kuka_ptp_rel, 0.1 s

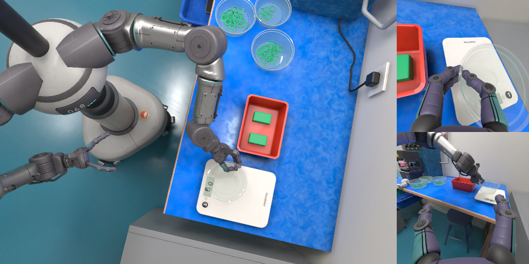R joints 130 29 21 143 -69 55 64, 260 -6 158, 33 94 -7, 94 -32 11, 83, tips 0 -50 96, 8 49 97, -8 49 97. L joints 119 44 39 102 43 51 26, 474 266 89, 74 26 -62, 44 -88 17, 0, tips 0 4 96, 8 -5 97, -8 -6 97. Torso joints 213. Camera 444 152 1056, -11 8 -99, 53 85 1

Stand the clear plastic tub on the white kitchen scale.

L: PTP_REL {A1 -2.91, A2 -2.29, A3 0.27, A4 -6.61, A5 1.68, A6 -3.31, A7 -1.56}
